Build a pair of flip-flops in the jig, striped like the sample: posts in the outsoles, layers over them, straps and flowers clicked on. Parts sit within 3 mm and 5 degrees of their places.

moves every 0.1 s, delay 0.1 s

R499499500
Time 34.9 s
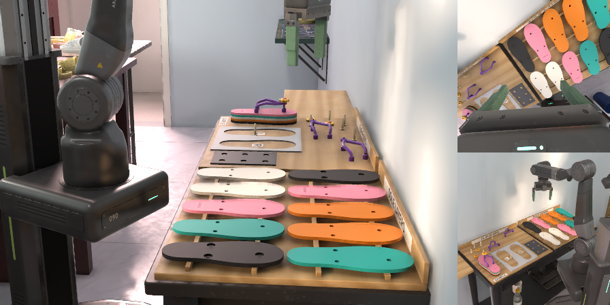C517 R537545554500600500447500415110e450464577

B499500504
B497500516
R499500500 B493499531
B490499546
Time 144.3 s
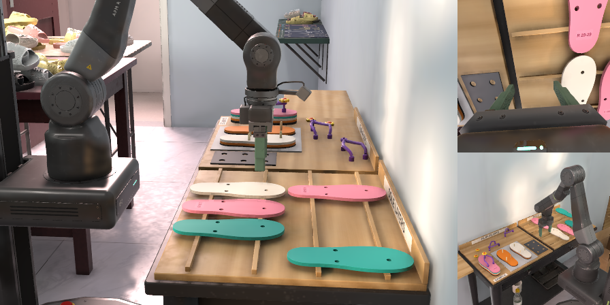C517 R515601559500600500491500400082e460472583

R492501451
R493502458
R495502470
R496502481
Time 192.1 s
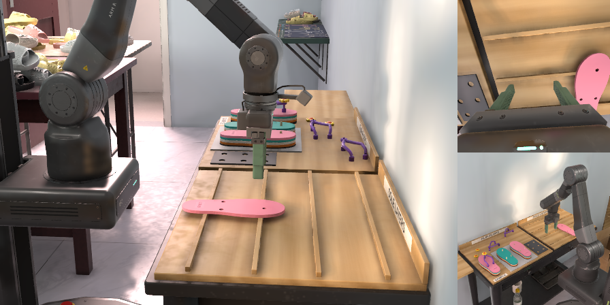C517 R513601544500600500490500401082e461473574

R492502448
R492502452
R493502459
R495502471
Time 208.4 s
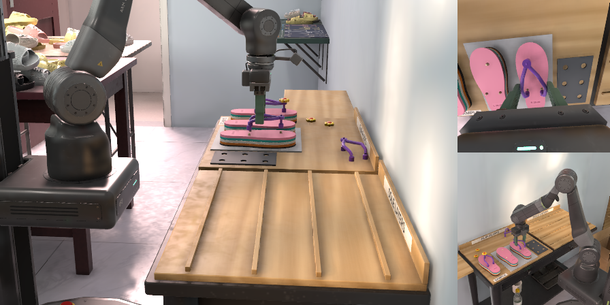C517 R518593625500600500491500400054e452470610

R500502500
R500506500500501500500
R500507500
R499506499
R499504499
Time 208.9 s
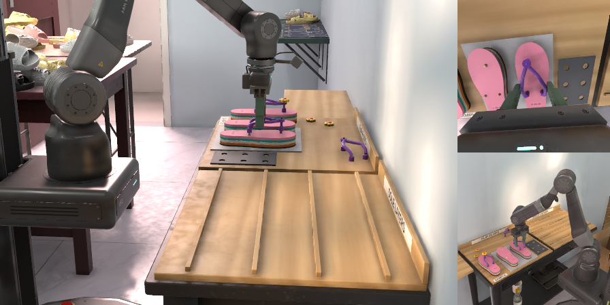C517 R518595625500600500490500401054e454471611

hold
hold
R499502500
R499505500
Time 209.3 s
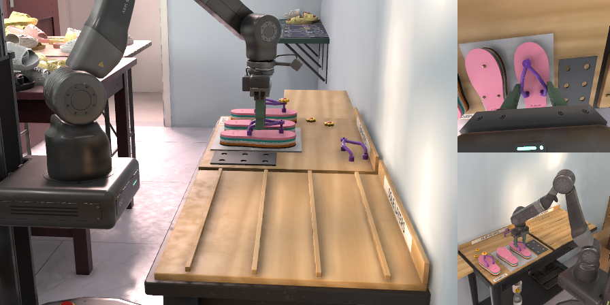C517 R518596625500600500490500401054e455472611

R499508499
R499510499
R499512499
R499514499
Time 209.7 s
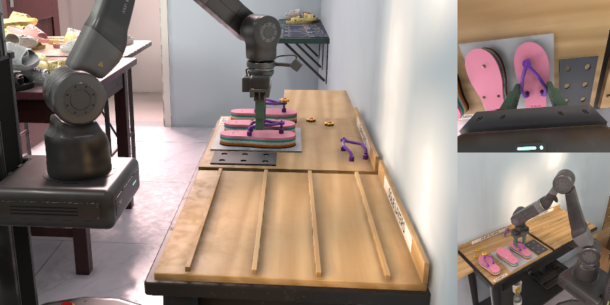C517 R518597625500600500490500401054e455472611

hold
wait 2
R499509499
R499503499
R499500499
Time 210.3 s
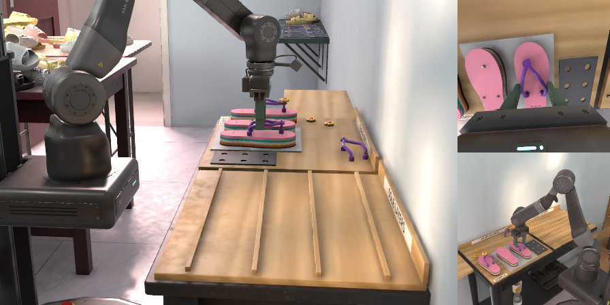C517 R518597625500600500490500401054e455472611

R499497499
hold
hold
R499499500
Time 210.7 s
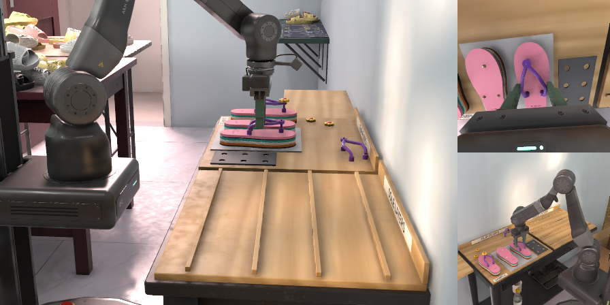C517 R518596625500600500490500401054e454472611

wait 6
R499501499
R499502499501499500500
hold
hold
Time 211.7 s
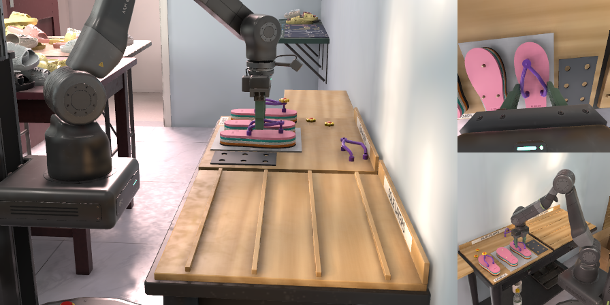C517 R518597625500600501490501400054e455472611

hold
hold
R500500500
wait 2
R499500500
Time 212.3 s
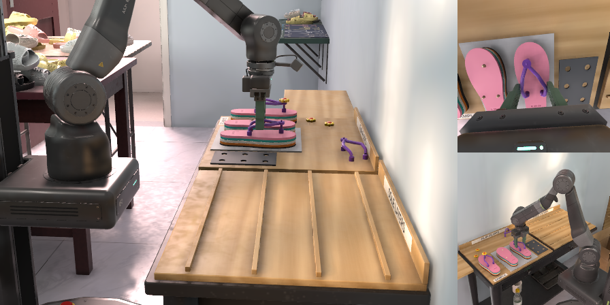C517 R518597625500600501490501400054e455472611

hold
hold
R499500500500500500516
hold
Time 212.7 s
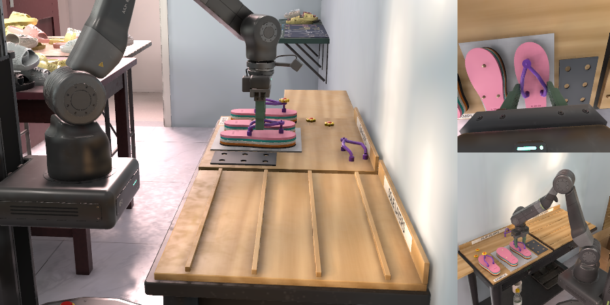C517 R518597625500600500490500400054e455472611

hold
hold
hold
hold
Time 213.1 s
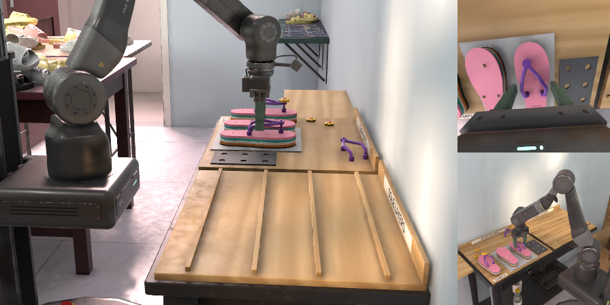C517 R518597625500600500490500400070e455472611

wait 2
R500489499500500500460
R502479498500497500460
R514478492499485499460
R528483486498473498500
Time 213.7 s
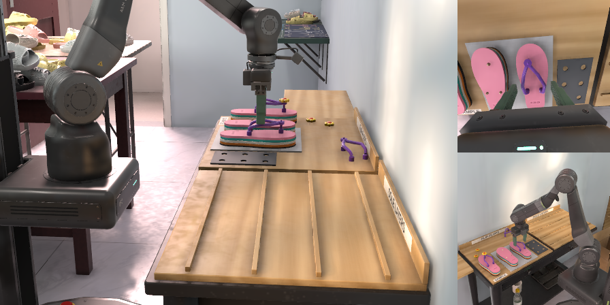C517 R520590624501600500500500400060e452470609

R536491482497467499462
R537496482496465499500
R537500482496464499500
R537502482496464499500
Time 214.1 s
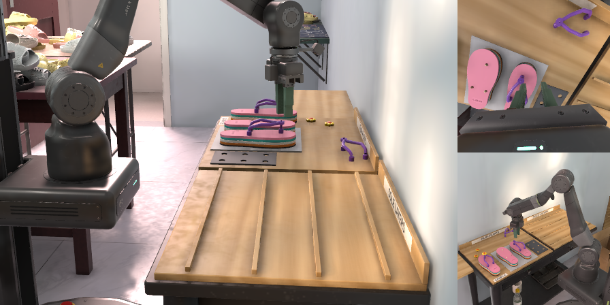C517 R536588617503600496548495413029e461474608

R537504481496464499500
R537505481496464499500
R537506482496464500500
R536508483495465500500
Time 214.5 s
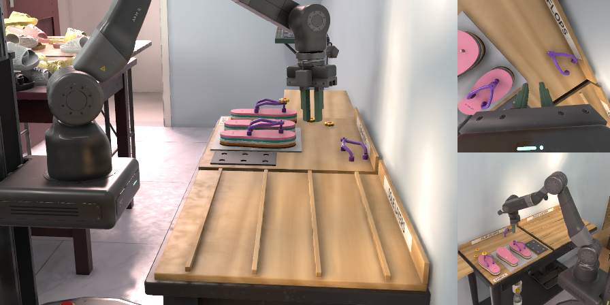C517 R552590609506600493586491450022e472481607

R533509484495469500500
R527509486496473500500
R518510490497481500500
R510509494498489500500
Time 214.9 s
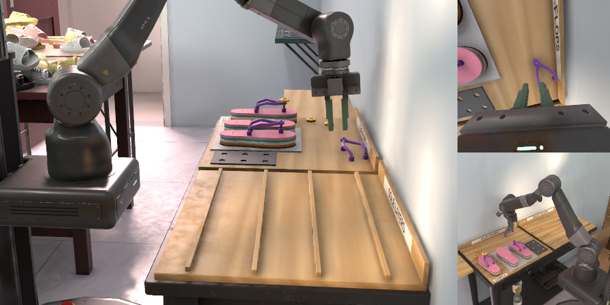C517 R564595603509599490599490487022e481487607

R504505498
hold
hold
hold
hold
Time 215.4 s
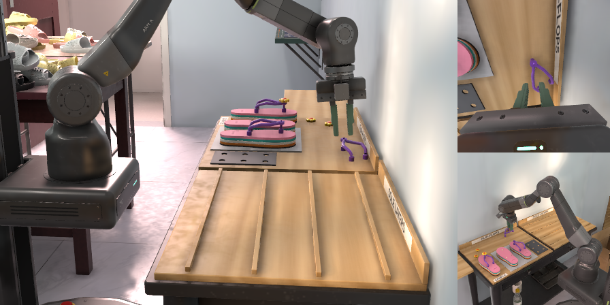C517 R566596603509599489599490491022e483488607

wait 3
R500507498
R500515498
R500518498
R500514498
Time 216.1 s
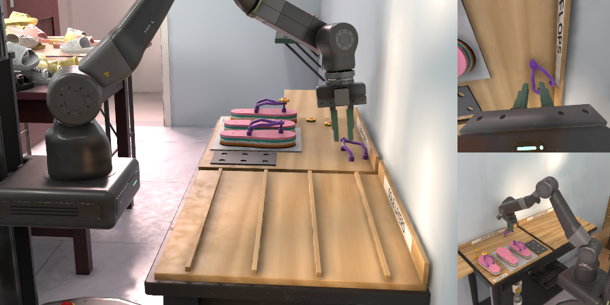C517 R566602603509599489599490491022e485490607

R499507498
R499502499
hold
R499499500500500499478
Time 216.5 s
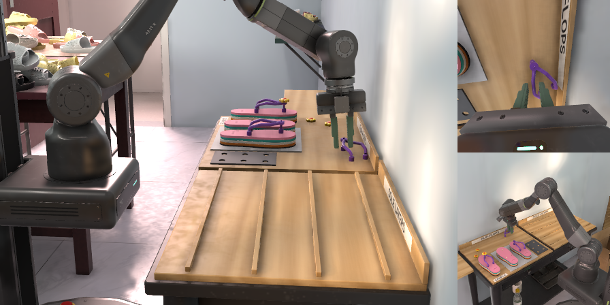C517 R566604602509599489599490490022e486491607

R499499500
hold
hold
hold
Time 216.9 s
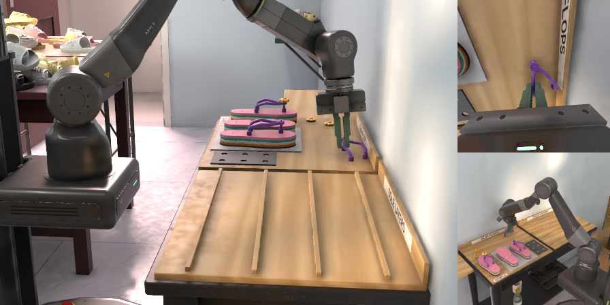C517 R566604602510599489599489490006e486491607

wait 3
R498499500501504500500
R496499501501509500500
R495499502500511500500
R495499502500511500500
R495499502500512500500
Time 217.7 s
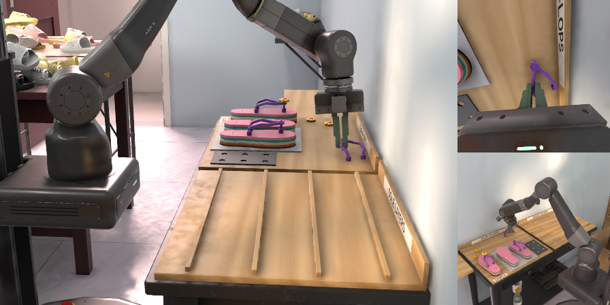C517 R565604603508599488597489478006e485491608

R494499502500512500500
R494499502500511500500
R495499502500511500500
R495499502500511500500
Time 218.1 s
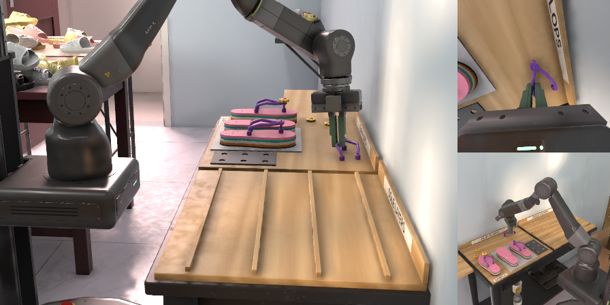C517 R563604604506599487592489462006e485491608

R495499502500511500500
R495499502500510500500
R496499501500509500500
R497499500
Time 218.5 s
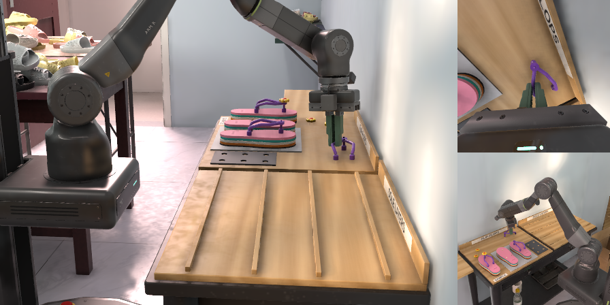C517 R561604605504599486585489448006e484491609

hold
hold
hold
R499499500500500500516
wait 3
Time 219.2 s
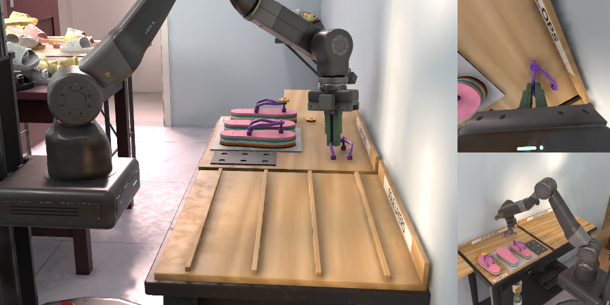C517 R561603605503599486583490446006e484490609

hold
hold
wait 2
R499493500
R499487501
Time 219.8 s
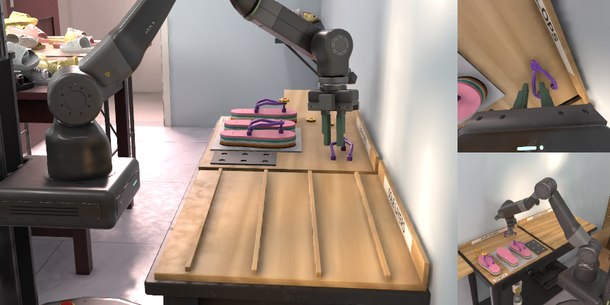C517 R561603605503599486583490446022e484490609

R499485502
R499489501
R499494500
hold
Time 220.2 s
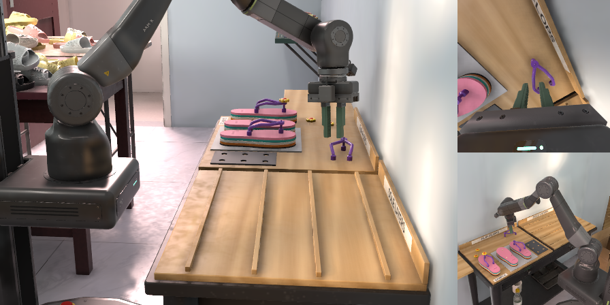C517 R560598606503599486583489446022e482488609

R499499500
hold
R500499500500500500540
R501499498501497501540
R502499497502493501540
R503499495504488502540
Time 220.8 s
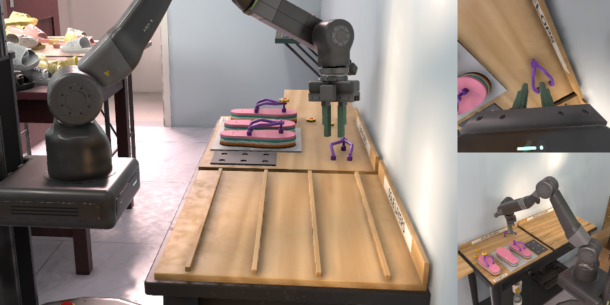C517 R561598605503599488586491450046e482489608

R504499494505485503525
R504499494505483503500
R505499494505483502500
R504499494504485501500
